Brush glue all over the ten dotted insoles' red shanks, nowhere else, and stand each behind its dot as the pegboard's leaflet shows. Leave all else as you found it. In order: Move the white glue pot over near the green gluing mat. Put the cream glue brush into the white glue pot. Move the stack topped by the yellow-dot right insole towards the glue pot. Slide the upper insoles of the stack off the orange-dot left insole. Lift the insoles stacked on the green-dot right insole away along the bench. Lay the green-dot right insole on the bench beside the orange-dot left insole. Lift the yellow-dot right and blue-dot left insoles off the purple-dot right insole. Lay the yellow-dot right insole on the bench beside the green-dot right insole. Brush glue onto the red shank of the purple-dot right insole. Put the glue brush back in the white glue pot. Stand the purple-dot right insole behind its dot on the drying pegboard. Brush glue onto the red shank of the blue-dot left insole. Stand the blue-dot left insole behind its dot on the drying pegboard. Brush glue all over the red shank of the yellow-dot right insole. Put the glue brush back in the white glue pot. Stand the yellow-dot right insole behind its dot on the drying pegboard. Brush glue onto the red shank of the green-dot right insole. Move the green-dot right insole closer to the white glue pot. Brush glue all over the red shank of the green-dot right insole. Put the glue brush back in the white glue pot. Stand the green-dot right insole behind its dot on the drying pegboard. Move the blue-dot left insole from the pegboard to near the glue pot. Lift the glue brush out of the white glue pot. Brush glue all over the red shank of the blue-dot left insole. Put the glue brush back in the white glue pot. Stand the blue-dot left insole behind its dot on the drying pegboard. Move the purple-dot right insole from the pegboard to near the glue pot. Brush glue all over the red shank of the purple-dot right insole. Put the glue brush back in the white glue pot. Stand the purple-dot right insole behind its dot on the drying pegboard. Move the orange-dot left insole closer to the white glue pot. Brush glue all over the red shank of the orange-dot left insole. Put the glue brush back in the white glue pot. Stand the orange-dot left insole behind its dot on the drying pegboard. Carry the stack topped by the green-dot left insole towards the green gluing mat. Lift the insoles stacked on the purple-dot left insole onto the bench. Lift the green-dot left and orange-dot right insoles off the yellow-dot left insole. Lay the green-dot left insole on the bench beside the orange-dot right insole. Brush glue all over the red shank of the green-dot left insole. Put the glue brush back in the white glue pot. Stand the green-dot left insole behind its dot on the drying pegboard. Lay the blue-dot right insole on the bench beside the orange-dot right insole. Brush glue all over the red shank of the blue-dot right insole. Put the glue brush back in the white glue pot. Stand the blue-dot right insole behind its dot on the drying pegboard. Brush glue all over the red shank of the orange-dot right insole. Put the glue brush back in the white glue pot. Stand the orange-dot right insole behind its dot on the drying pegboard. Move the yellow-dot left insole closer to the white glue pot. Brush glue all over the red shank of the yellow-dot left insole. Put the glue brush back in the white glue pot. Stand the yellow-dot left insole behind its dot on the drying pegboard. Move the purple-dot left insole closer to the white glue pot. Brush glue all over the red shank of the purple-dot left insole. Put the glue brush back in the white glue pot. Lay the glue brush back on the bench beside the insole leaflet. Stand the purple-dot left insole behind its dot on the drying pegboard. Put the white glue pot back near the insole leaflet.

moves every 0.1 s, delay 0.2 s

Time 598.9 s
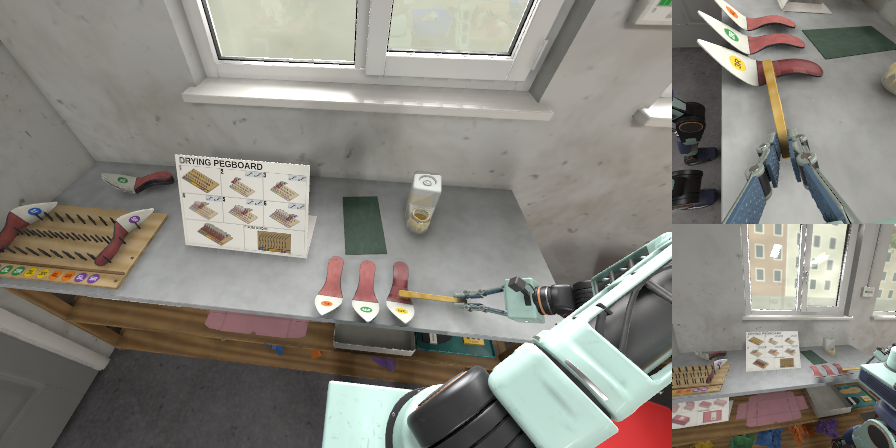C549 R595686337435569532514470594013e613555296 E506549

R459499508501500500500
R461501507
R478501503500500500500
R496500500
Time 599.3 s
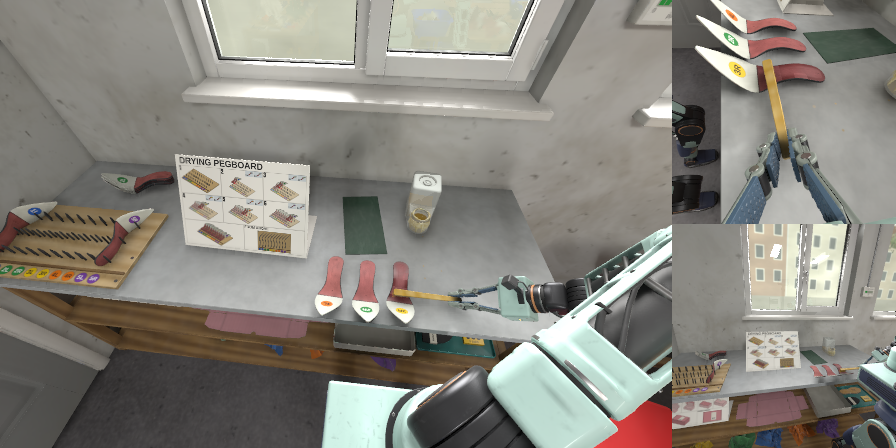C549 R587685338435569532514470594013e612553296 E506549

R512500497500500499500
R522500496
R525500496
R525500496
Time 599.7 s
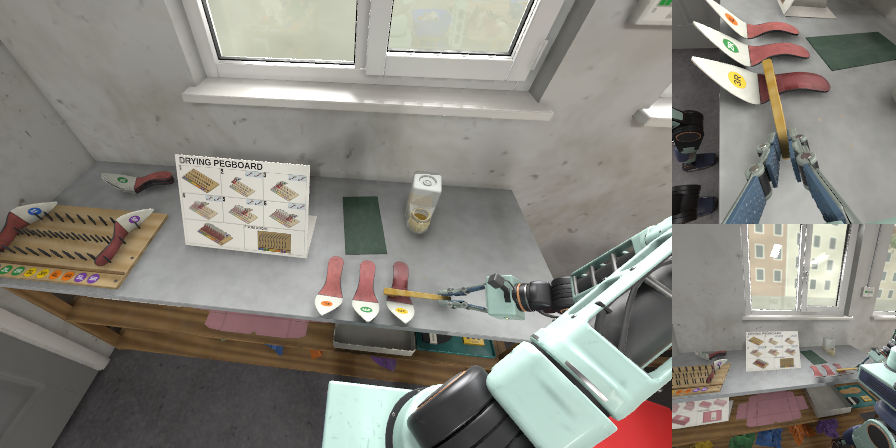C549 R583686338436570532514470594013e611553297 E506549

R526500495
R524500496499500499500
R499500500499500500500
R472498505
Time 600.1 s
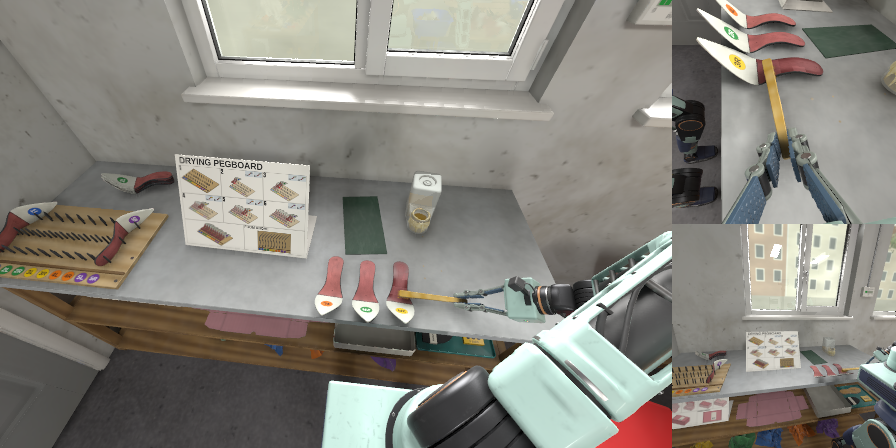C549 R595686336436570532513470594013e613555295 E506549

R459499508
R461500507
R479501503500500500500
R497501500
